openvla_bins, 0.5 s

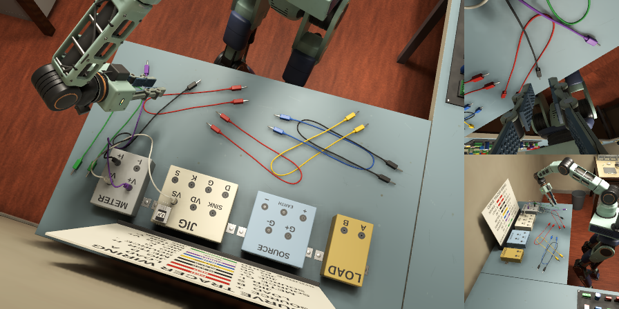R -198 -169 944, 45 -16 88, -69 -69 22, 26. Base. Camera 1772, -1 -30 -95

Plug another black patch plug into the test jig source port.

178 108 161 155 162 135 48 128 128 128
